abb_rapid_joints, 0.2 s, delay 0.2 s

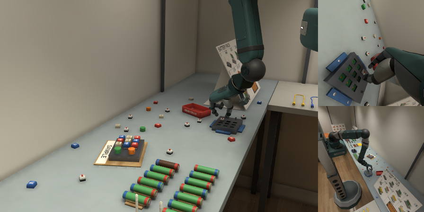R joints 35 74 124 -62 -39, 381 -236 44, -4 -44 -90, 100 -8 -1, 13, tips 15 27 125, 15 66 125, 6 43 74. Torso joints 848. Base. Camera 163 833 426, 39 -87 -31, -91 -41 1
MoveAbsJ [34.9,74.4,123.7,-61.9,-39.1], vmax, fine, tool0;
g_MoveTo 13.1;
Set_thumb [14.9,26.8,124.8];
Set_index [15.2,66.4,125.4];
Set_middle [6.5,43.3,74.0];
Set_torso [848.3];
Set_base [0.0,0.0,0.0];

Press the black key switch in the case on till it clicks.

MoveAbsJ [36.9,74.3,123.4,-65.2,-16.9], vmax, fine, tool0;
g_MoveTo 13.6;
Set_thumb [15.0,26.1,124.8];
Set_index [15.0,66.8,125.4];
Set_middle [6.4,43.7,73.6];
